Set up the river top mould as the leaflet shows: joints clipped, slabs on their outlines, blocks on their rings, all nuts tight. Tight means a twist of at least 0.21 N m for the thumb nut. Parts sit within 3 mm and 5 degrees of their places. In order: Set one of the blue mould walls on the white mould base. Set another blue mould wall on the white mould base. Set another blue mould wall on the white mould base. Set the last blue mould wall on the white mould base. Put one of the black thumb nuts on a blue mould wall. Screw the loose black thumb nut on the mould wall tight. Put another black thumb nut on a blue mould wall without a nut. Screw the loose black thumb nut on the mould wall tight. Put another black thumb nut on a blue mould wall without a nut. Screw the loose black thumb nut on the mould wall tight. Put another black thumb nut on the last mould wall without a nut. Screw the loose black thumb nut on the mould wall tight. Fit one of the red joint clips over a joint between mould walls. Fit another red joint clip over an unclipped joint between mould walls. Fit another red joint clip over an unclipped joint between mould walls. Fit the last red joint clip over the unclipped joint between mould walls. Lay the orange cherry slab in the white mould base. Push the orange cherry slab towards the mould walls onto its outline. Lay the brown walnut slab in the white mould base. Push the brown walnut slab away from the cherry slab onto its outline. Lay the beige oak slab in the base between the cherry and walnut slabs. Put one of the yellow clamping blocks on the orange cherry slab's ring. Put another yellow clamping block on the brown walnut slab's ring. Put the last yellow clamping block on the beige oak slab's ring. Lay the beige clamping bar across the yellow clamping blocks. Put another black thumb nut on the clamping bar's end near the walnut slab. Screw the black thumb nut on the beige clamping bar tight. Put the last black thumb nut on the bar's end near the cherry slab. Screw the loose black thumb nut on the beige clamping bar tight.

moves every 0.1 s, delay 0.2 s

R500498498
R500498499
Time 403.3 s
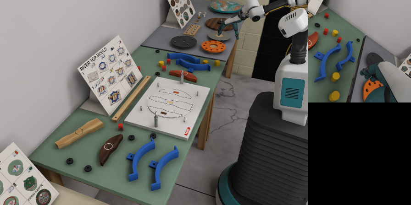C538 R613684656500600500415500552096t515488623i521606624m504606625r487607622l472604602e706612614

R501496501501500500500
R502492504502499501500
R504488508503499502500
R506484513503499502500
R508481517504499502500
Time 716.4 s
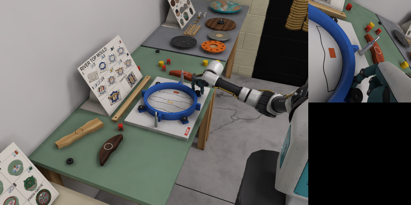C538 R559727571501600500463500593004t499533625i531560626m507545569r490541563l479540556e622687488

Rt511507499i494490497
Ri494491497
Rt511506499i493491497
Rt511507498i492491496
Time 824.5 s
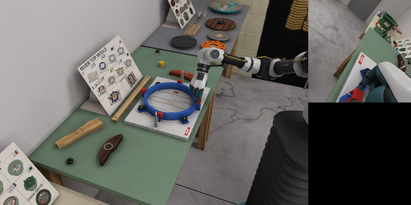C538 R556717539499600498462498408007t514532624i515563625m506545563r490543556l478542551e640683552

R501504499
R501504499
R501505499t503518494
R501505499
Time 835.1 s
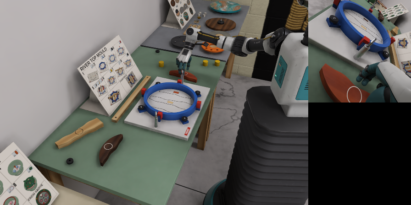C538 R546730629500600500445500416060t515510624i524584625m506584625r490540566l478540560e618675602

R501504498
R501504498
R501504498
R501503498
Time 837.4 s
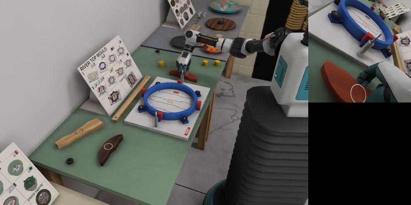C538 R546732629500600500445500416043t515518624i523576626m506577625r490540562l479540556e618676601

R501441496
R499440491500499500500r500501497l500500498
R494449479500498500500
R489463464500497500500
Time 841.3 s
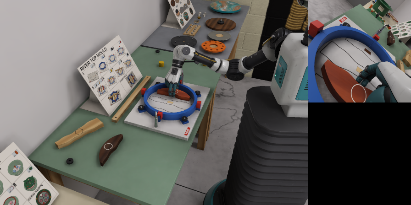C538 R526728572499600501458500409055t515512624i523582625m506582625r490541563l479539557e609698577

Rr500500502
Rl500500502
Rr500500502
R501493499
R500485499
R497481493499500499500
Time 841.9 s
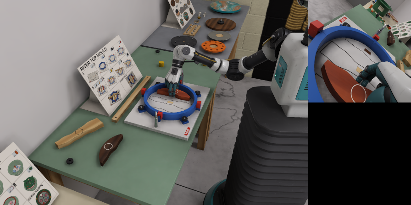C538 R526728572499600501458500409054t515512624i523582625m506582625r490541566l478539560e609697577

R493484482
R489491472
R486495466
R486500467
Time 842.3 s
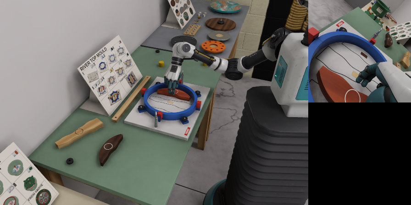C538 R525723568500600500458500409054t515512624i523582625m506581625r490541566l478539560e605698573

R488505472
R493510482
R499512494
R504510504
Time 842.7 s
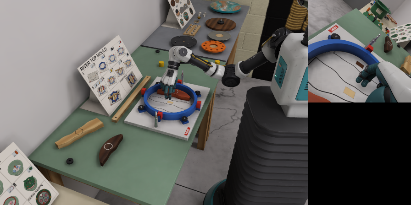C538 R519724556500600500458500409054t515512624i523582625m506581625r490541566l478539560e599700562

R505505509
R506500510
R506498510
R505498508
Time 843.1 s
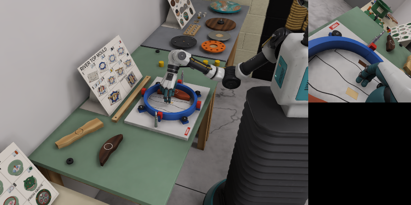C538 R520728558500600500458500409054t515513624i523582625m506581625r490541566l478539560e601701564

hold
R501498500500499500500
hold
hold
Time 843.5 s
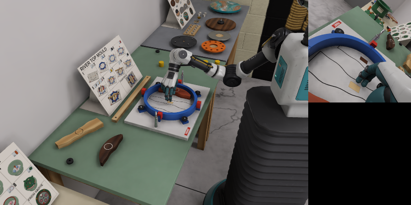C538 R521728561500600500458500409054t515513624i523582625m506581625r490541566l478539560e602700567

R502499501
R503499503
R504499505
R504498504
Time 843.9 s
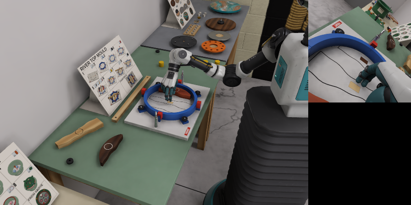C538 R521728561500600500459500409054t515513624i523582625m506581625r490541566l478539560e603700567

hold
hold
hold
R499494496
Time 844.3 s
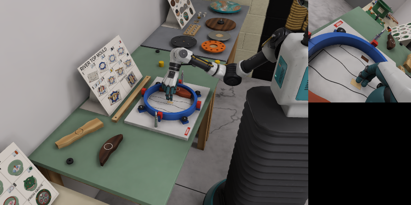C538 R522728563500600500459500409054t515513624i523582625m506581625r490541566l478539560e603700569

R498489494
R498481494
R500478497
R501482499
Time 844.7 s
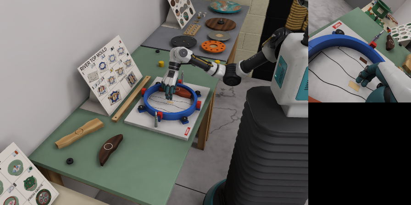C538 R522724561500600500459500409054t515513624i523582625m506581625r490541566l478539560e602699568

hold
hold
hold
R500489499t500494500i500505500m500505500
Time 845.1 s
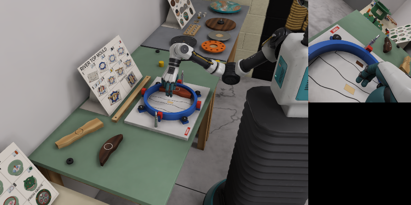C538 R522720561500600500459500409054t515513624i523582625m506581625r490541566l478539560e601698569

R500478499
R500466499
R501463498m500502500
R501465498
R501473499501500500500
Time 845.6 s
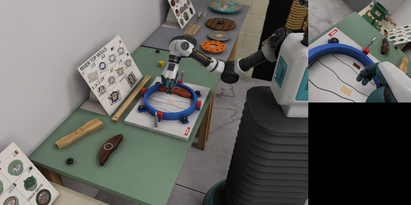C538 R521712561500600500459500409064t515507624i523586625m506586625r490541566l478539560e599695571

R501484500
hold
hold
hold
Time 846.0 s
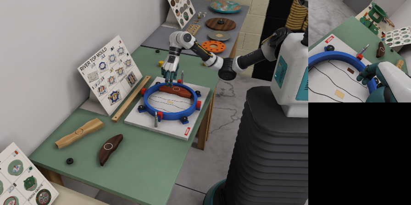C538 R521703561500600501459501409065t515507624i523586625m506587625r490541566l478539560e596693572

B501503503
B505510514
B510521528
B515533543
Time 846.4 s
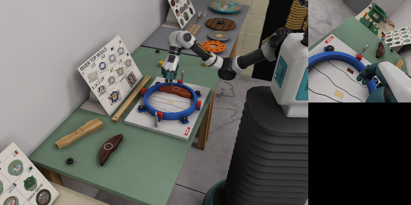C538 R521703560500600500459500409065t515507624i523586625m506587625r490541566l478539560e594693569

B520544555
B523551565
R499499497500500500500 B524556571
B524559574
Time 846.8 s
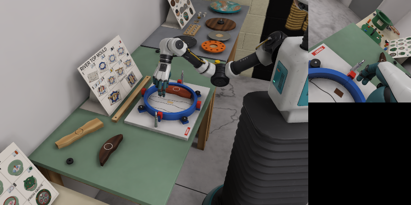C538 R505703528500600500472500404065t515507624i523586625m506587625r490541566l478539560e574693543

B525559575
B523555570
B521550564
B518542554
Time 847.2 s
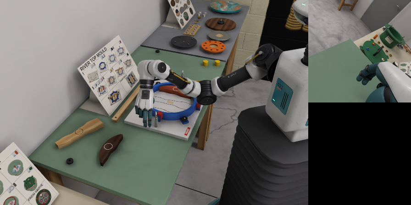C538 R488703472500600500493500400065t515507624i523586625m506587625r490541566l478539560e553693504

R502498502 B515532542
B510521528
B504510513
hold
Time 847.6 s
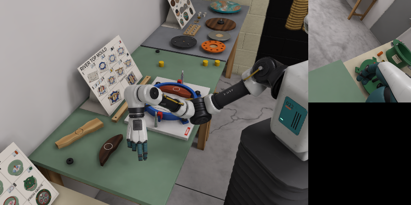C538 R485703433500600500508500400065t515507624i523586625m506587625r490541566l478539560e545693479

hold
hold
hold
hold
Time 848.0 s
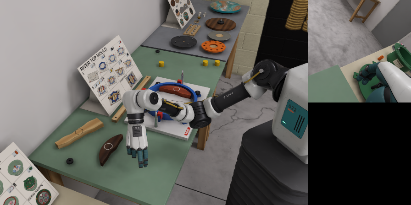C538 R485703431500600500509500400065t515507624i523586625m506587625r490541566l478539560e545693478

hold
hold
hold
hold
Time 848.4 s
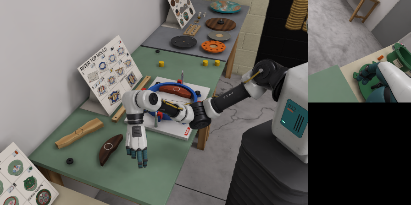C538 R485703430500600500509500400065t515507624i523586625m506587625r490541566l478539560e545693477

hold
R496498504500508500500
R490498511500518500500
R484498519500528500500
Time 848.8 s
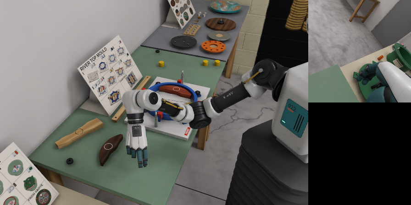C538 R485703431500600500509500400065t515507624i523586625m506587625r490541566l478539560e545693478

R480499523500535500500
R479499524500538500500
R478499524501539500500
R477498524501539501500
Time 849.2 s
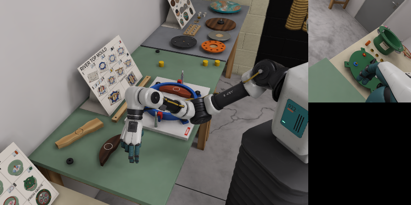C538 R478703438501600500470500405065t515507624i523586625m506587625r490541566l478539560e548693487

R477498525501539501500
R477498525500539501500
R478499525500539500500
R478499524501540500500
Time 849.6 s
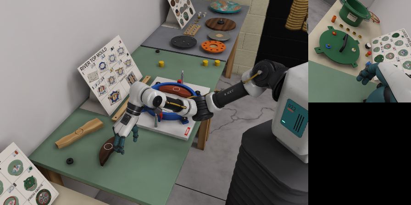C538 R468703448500600500426500433065t515507624i523586625m506587625r490541566l478539560e550694490

R477498524501539500500
R477499524501539500500
R477499524501539500500
R478500524502540500500
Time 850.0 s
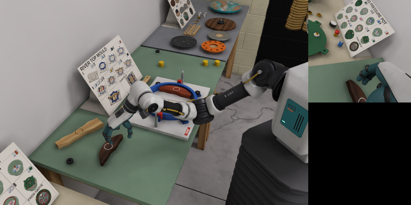C538 R458703459500600499401500487065t515507624i523586625m506587625r490541566l478539560e548695483

R478502524502539500500
R478511524501539500500
R479521523501537500500
R486536515501526500500
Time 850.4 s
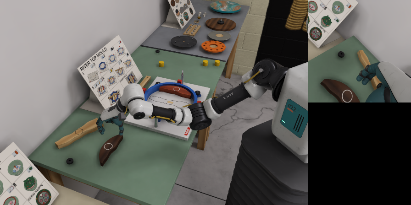C538 R448705469500600499408500540065t515507624i523586625m506587625r490541566l478539560e543691472

R494545507501515500500
R500545503
R502534500
R502518499
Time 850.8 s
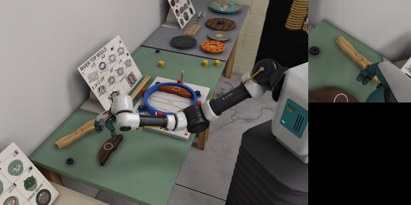C538 R444719474500600500421500561065t515507624i523586625m506587625r490541566l478539560e542691468

R501506499500500500500
hold
hold
hold
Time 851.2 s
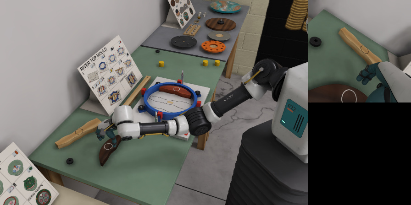C538 R444726474500600500421500562065t515507624i523586625m506587625r490541566l478539560e543692467

R502499500
R502501500
R502503500
R501503500
R501503499
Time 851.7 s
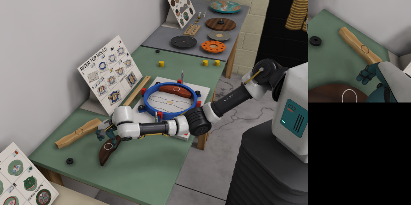C538 R444727474500600500421500562065t515507624i523586625m506587625r490541566l478539560e543692467

R501503499
R502504499
R502504500
R501504500
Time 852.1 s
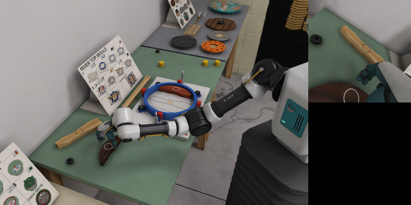C538 R444729474500600500421500562065t515507624i523586625m506587625r490541566l478539560e543693467

R501503500
R501503499
R502504499
R502504499
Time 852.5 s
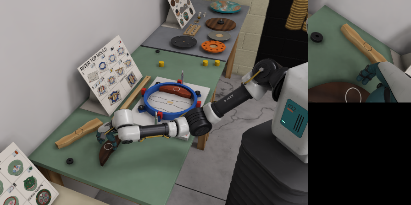C538 R444731474500600500421500562065t515507624i523586625m506587625r490541566l478539560e544693467

R502504500
R501502500
hold
R501498499
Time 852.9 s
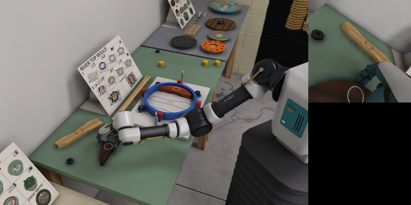C538 R444734474500600500421500562065t515507624i523586625m506587625r490541566l478539560e544693467

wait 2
Rt500505500i500495500m500495500
hold
Rt500505500i500495500m500495500
Rt500504500i500495500m500495500
